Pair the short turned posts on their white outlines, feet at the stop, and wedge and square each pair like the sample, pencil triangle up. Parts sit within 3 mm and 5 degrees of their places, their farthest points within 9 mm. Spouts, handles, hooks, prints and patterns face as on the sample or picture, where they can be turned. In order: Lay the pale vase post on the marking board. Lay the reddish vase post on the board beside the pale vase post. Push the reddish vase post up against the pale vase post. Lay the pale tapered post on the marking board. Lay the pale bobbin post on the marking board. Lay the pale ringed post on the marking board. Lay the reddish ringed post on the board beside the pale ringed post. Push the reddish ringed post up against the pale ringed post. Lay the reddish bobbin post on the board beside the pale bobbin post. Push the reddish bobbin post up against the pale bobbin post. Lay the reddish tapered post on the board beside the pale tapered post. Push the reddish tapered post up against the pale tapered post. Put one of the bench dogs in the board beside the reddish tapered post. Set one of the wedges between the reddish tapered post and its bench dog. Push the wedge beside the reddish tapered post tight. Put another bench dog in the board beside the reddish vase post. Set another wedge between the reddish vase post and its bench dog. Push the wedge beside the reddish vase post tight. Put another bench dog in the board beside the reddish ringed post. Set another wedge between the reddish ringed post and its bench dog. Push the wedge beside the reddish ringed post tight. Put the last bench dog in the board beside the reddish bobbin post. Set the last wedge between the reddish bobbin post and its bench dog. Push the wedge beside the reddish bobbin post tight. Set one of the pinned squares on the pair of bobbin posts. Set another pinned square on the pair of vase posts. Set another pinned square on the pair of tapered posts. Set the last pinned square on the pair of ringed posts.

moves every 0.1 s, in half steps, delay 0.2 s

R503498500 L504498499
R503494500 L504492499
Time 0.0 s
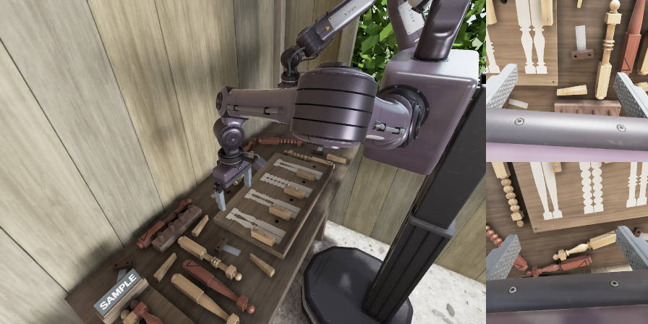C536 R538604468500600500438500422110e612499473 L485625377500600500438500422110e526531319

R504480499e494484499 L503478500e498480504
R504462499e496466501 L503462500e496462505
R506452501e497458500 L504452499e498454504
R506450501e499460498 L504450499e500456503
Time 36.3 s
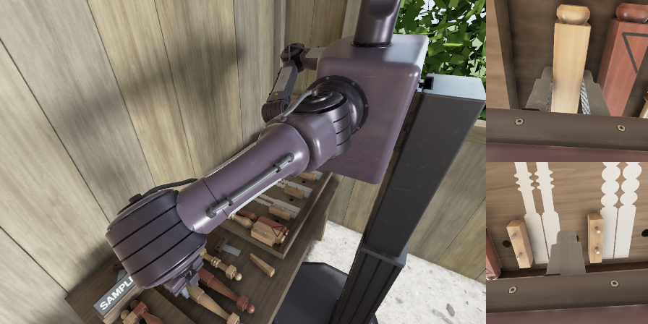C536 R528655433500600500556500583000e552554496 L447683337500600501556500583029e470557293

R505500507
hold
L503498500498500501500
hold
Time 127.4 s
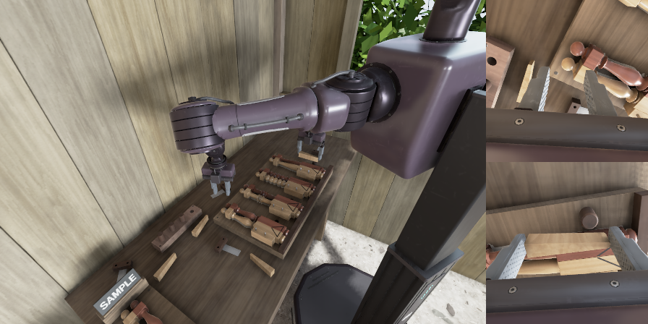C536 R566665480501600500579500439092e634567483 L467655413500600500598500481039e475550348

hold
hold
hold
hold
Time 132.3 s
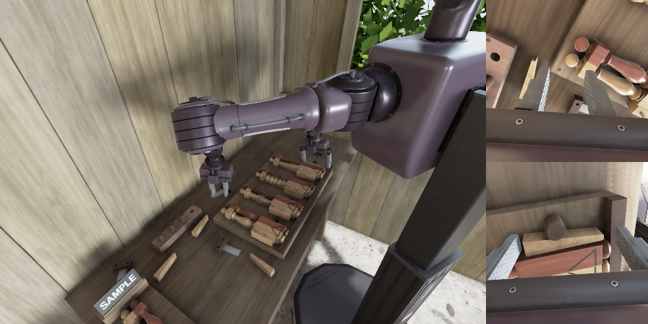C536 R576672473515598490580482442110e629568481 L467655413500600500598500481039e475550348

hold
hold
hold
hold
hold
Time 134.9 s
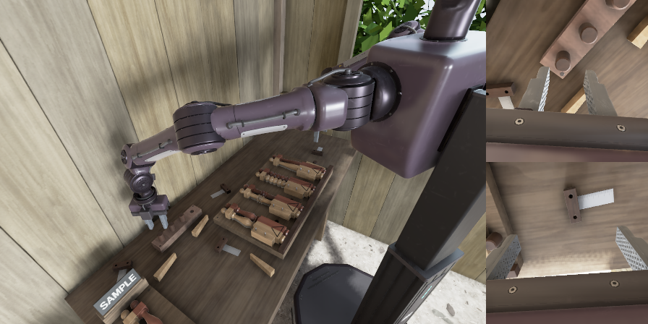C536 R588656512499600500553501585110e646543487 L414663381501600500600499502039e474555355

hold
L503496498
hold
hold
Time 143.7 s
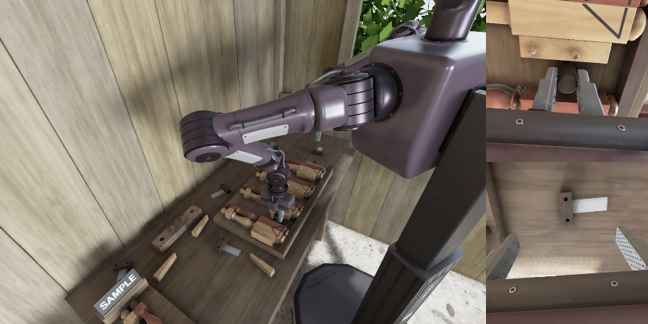C536 R589655513499600500549501587110e646543487 L519675396500600500582500443021e475560355

hold
hold
hold
L500506497
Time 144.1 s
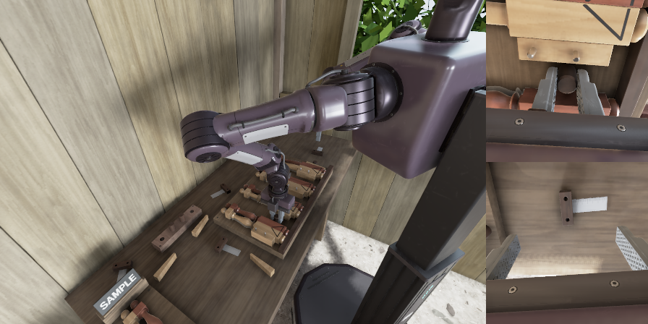C536 R589655513499600500549501587110e646543487 L519676396500600500582500443021e475560355

L500502497502500499515
L500500497
hold
hold
hold
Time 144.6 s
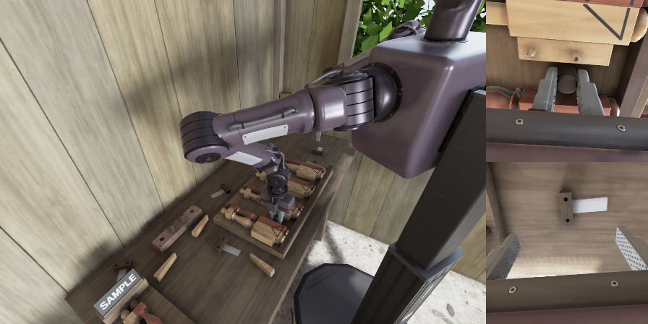C536 R589655513499600500549501587110e646543487 L519676396500600500582500443026e475560354

hold
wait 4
L503500498
hold
hold
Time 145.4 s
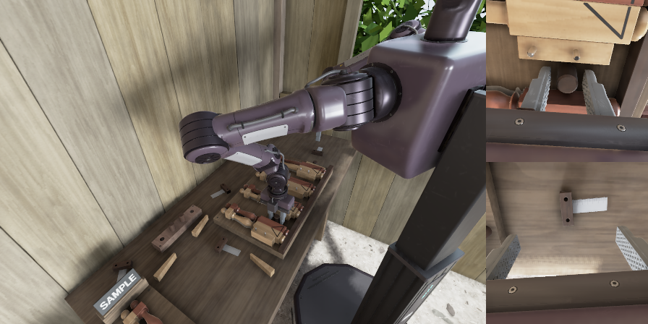C536 R589655513499600500549500587110e646543487 L519676396501600501582500443036e475560354

hold
L502480499
L500458500500498500500
L488432501500490500500
L470416499498478501540
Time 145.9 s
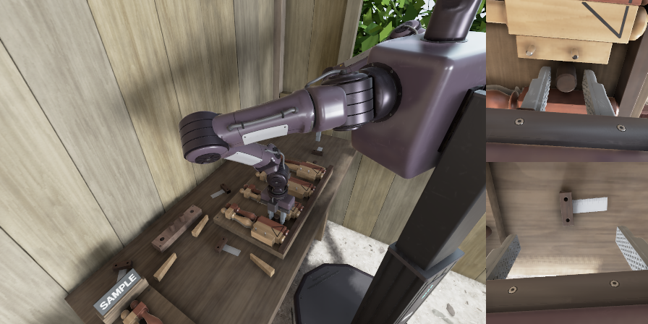C536 R589655513499600500549501587110e646543487 L519673396501600501582500443036e475558352

L438426499498458501540
L409448503498440501540
L390472504500428500540
L383490504500422500540
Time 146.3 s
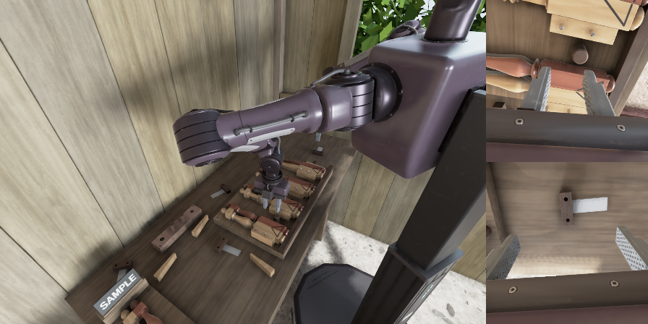C536 R589655513499600500549501587110e646543487 L509657396500600500594500465036e478552337

L381498505498420501540
L381498505498422501540
L383498504500422503533
L383500504500422503500
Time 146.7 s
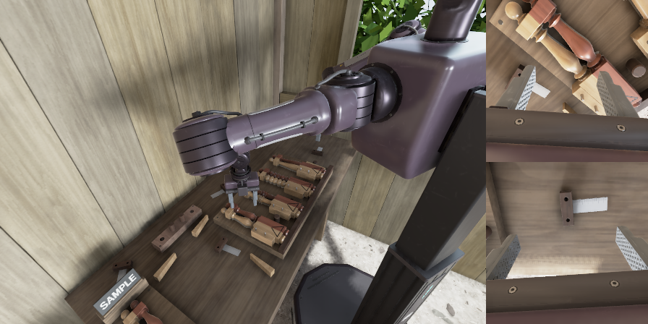C536 R589655513499600500549500587110e646543487 L483655398501600500597499524084e480550333

L386506505501422502500
L390518504501426502500
L411542502500442503500
L438564502500458503500e480514565
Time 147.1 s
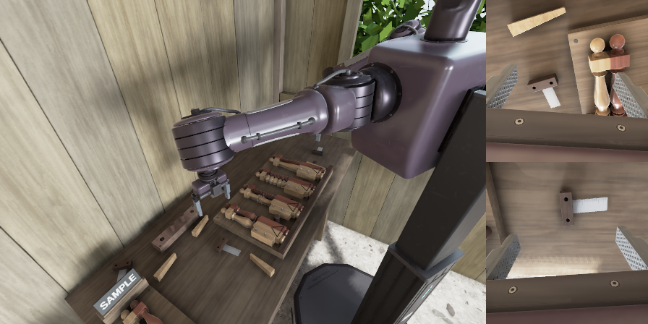C536 R589655513499600500549500587110e646543487 L456657399500600500566500575110e478551339

L468560500500478503500
L490540500501492502500
L501522494
L503504498
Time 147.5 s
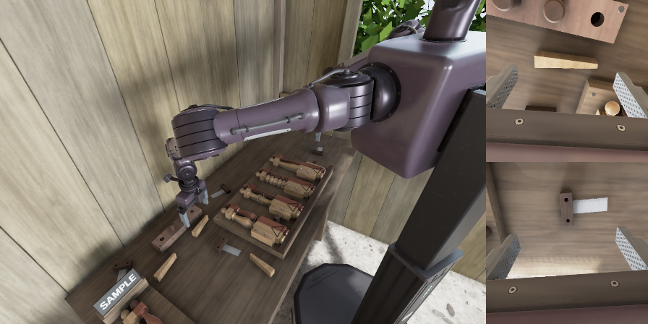C536 R589655513499600500549500587110e646543487 L444669400500600500544500590110e475554348

hold
hold
L502510499
L504522499500502500500
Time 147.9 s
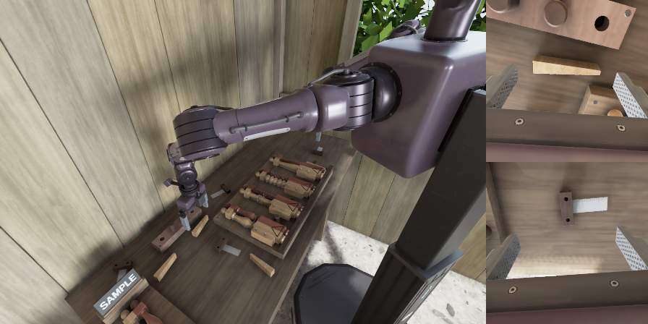C536 R589655513499600500549500587110e646543487 L444671399500600500543500590110e475554349

L506534498
L504540499
L503534498
L502524499
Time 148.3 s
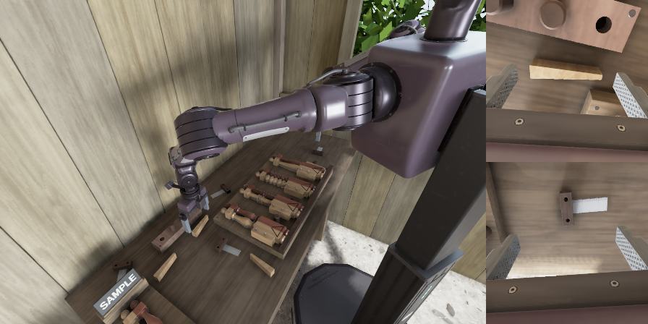C536 R589655513499600500549500587110e646543487 L444677399500600500544500590110e475557353

L503512498
hold
hold
L503498500500500500460
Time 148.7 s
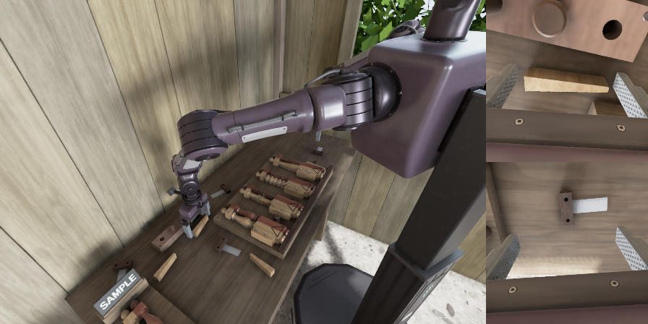C536 R589655513499600500549500587110e646543487 L444682399500600500544500590110e474559355

L503498500500500500460
L502498499500500500460
hold
L503496498500500500460
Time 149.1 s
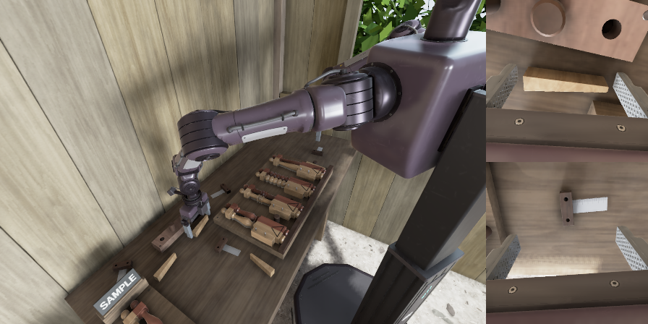C536 R589655513499600500549500587110e646543487 L445682399500600500544500590108e474559355

L504496499500500500490
L503498500501500502490
L502498499501500502490
hold
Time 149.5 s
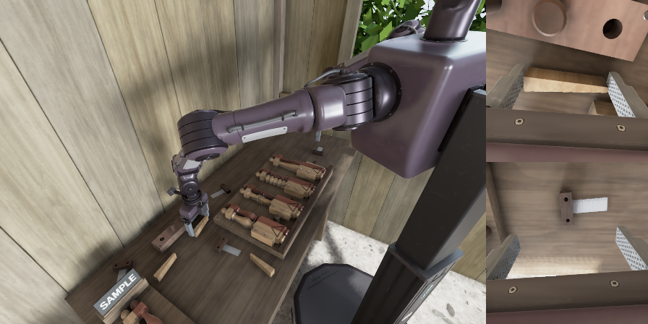C536 R589655513499600500549500587110e646543487 L445682399500600500544500590092e475559355

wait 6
L503496500
hold
hold
hold
L504482499500502500500
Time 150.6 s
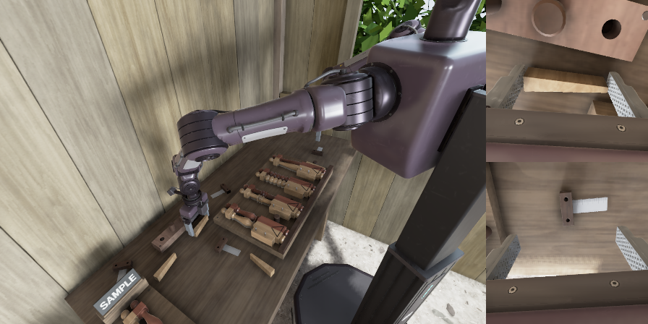C536 R589655513499600500549500587110e646543487 L445682399500600500544500590092e475559354

L509462499500504500500
L522436499498514501500
L540420498498530501500
L568424499500550500500
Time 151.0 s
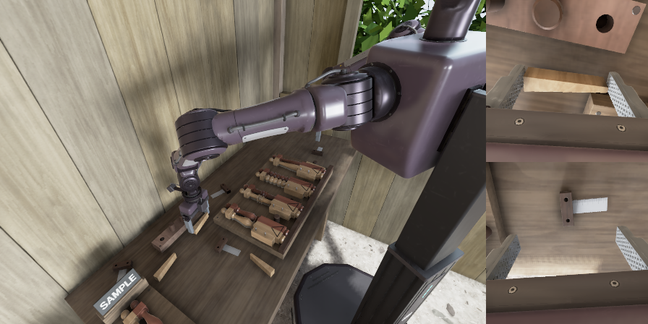C536 R589655513499600500549500587110e646543487 L447674399499600500549500587092e475555349

L594442498499568498500
L608464500499580498500
L614482498499586498500
L615494497499588498500
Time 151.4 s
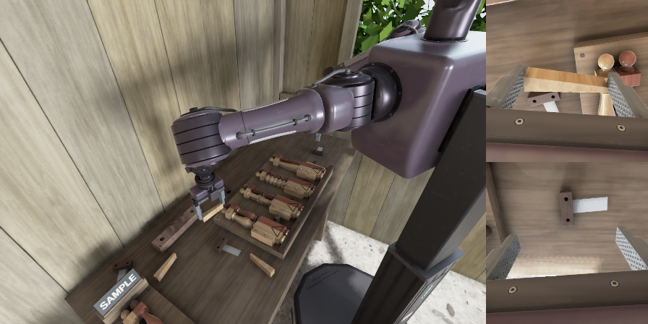C536 R589655513499600500549500587110e646543487 L465661399499600500584501554092e478551338

L616498499499586498500
L616500499499586498500
L614502498500586500500
L605508497502578499500
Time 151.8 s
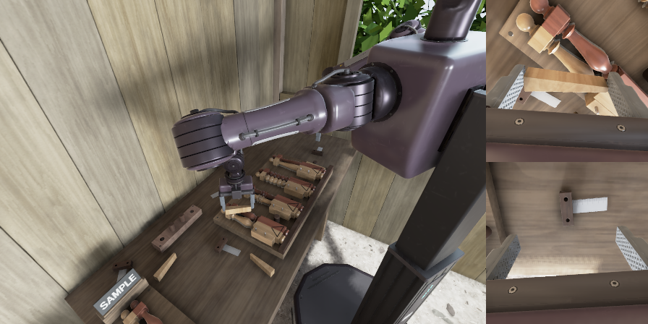C536 R589655513499600500549500587110e646543487 L490661399500600499599500489092e478552338

L591512497500568497500e489510550
L563516499499548498500
L533516501500526500500
L518512497
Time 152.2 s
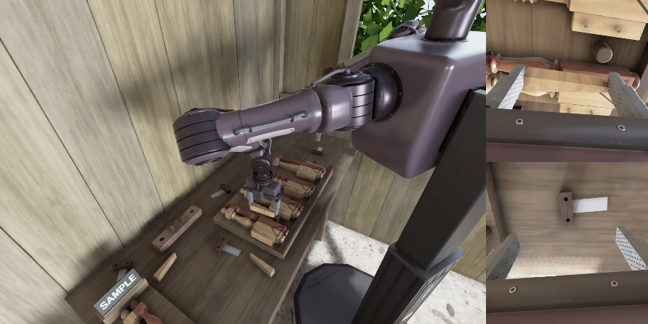C536 R589655513499600500549500587110e646543487 L509663399500600500581500442092e475554346

hold
hold
L502498499500500500500
L502500499
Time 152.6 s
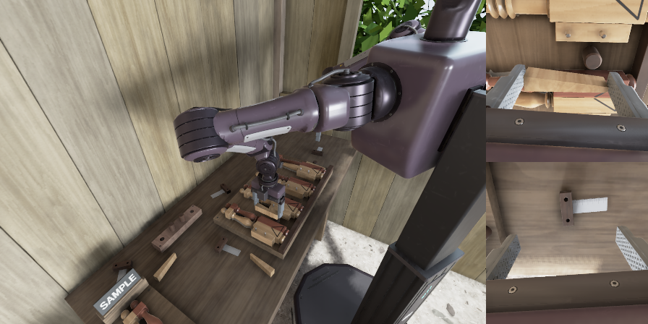C536 R589655513499600500549500587110e646543487 L511665399500600499579500439092e475555348

L500508500501500502500
L497518500
L499526498
L502528499
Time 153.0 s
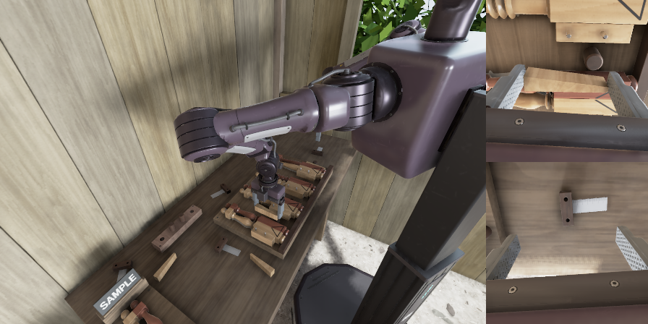C536 R589655513499600500549500587110e646543487 L511667399500600500579500438092e475555348

L502530499
L503528498
L510516493
L516504488
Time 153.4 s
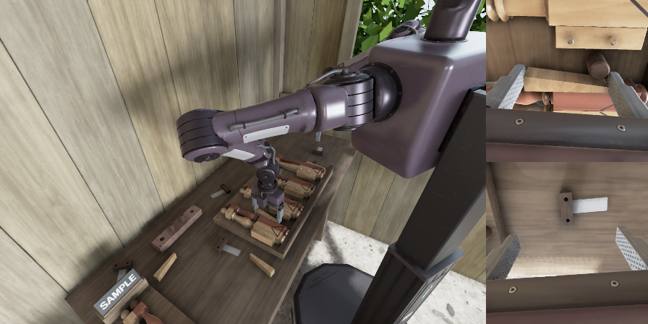C536 R589655513499600500549500587110e646543487 L511674399500600500579500438092e475558352

L517500486
L515500487500500500510
L511498492500500500509
hold
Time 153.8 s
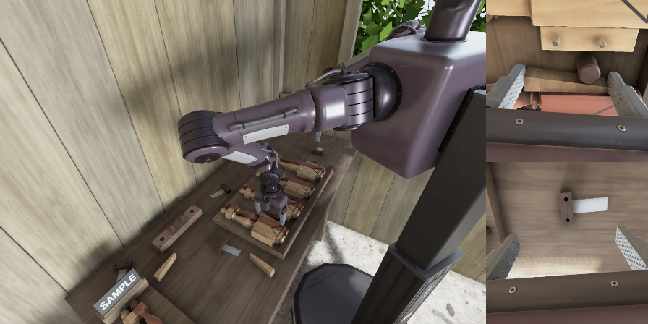C536 R589655513499600500549500587110e646543487 L514675396500600500579500438092e475558352

hold
hold
hold
hold
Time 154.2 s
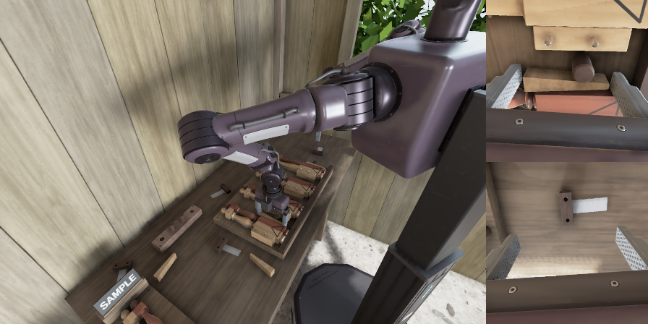C536 R589655513499600500549500587110e646543487 L514675396500600500579500438101e475558352

L503496500497500495500
L503494500493498490500
L504490499490496485500
L508486497487498482500
L511488495490498485500
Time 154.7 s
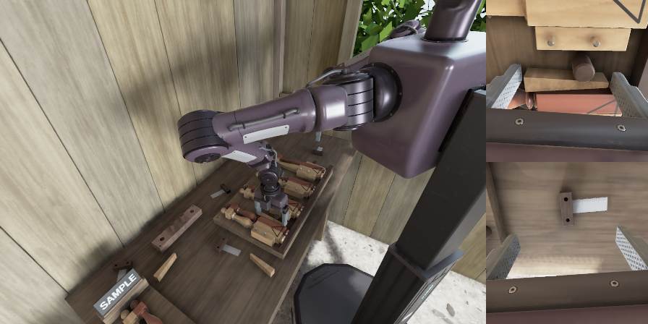C536 R589655513499600500549500587110e646543487 L514674396505600496579494439101e475558352

L515494490494498492500
L520498483497498495500
L528500478
L530502476498500497500
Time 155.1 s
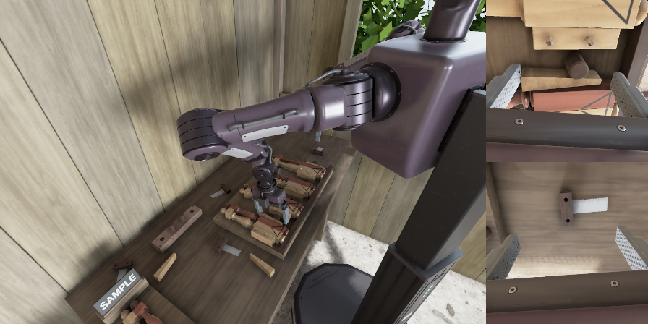C536 R589655513499600500549501587110e646543487 L516672395515598490579483442103e475557353

L527502476495500496500
hold
L512500486
L511500488498500497500
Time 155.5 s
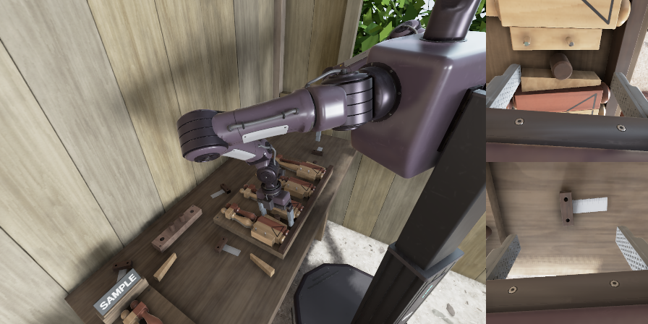C536 R589655513499600500549500587110e646543487 L520673393515598490579482442103e475558353

hold
hold
L514502485
L517502483
